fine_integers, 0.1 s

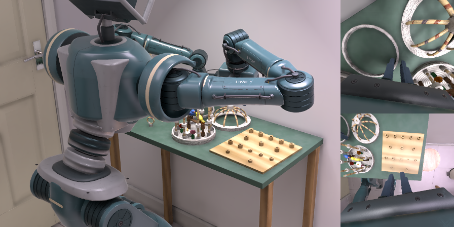R 351 -225 208, 22 6 -97, 26 -97 0, 18. L 510 77 30, 0 0 -100, -61 -79 0, 17. Base. Camera -906 -1119 864, 66 63 -41, 68 -73 -4
35101,-22536,20770,-30644,-4056,-3478,1783,50977,7661,3019,29723,-10105,-7,1730,0,0,0

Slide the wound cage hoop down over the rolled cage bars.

35133,-22516,20742,-30648,-4026,-3471,1783,50974,7659,2721,29724,-10106,5,1730,5,-2,-1
